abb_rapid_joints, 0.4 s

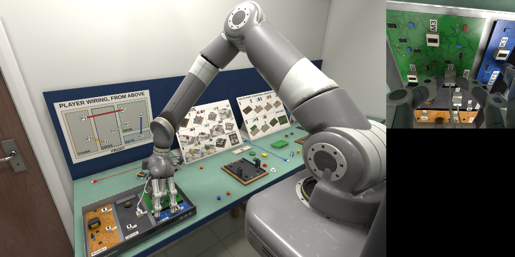R joints 7 46 36 111 -29 32 -154, 513 268 874, -5 27 -96, -100 -7 3, 21, tips 0 -24 175, 30 95 177, 0 20 178, -30 95 177. Torso joints 801. Base. Camera -79 402 1380, 82 -44 -37, -49 -87 -5
MoveAbsJ [7.1,45.8,36.3,111.2,-28.7,32.3,-154.5], vmax, fine, tool0;
g_MoveTo 20.8;
Set_thumb [0.0,-24.4,175.5];
Set_index [30.3,94.8,176.5];
Set_middle [0.0,19.7,178.3];
Set_ring [-30.3,94.7,176.6];
Set_torso [801.1];
Set_base [0.0,0.0,0.0];

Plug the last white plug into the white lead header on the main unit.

MoveAbsJ [7.2,45.6,36.4,111.3,-28.6,32.2,-154.5], vmax, fine, tool0;
g_MoveTo 27.7;
Set_thumb [0.0,-27.2,175.5];
Set_index [30.3,122.8,158.3];
Set_middle [0.0,24.6,178.3];
Set_ring [-30.3,122.4,158.9];
